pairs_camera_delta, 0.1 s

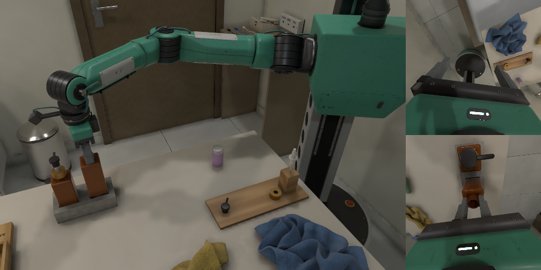R -313 56 866, 0 80 61, -46 -54 71, 26. L 497 6 601, 1 80 60, -99 -8 12, 110. Base. Camera 740, -1 -80 -60

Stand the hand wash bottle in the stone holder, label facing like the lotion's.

R: position x=+0 y=+4 z=+3 grip=-6 | L: position x=+0 y=+0 z=+0 rotation rx=-0.1 ry=+0.0 rz=+0.1 | base forward=+0 left=+0 turn_left=+0.0
